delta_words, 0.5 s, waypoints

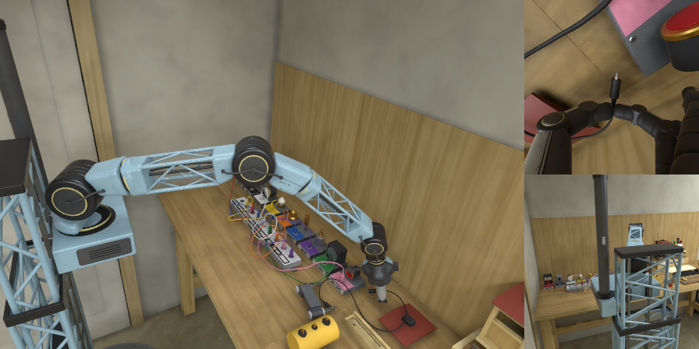R 474 940 898, 33 94 11, 16 -18 97, 0, tips 0 -9 158, 30 112 167, 0 12 160, -30 111 167. Base. Camera 973, 2 47 88, 100 -5 0

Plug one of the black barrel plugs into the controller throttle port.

R left 3 up 46 near 2 tipaway 0 open 1t500508495i500497502m500488493r500498501
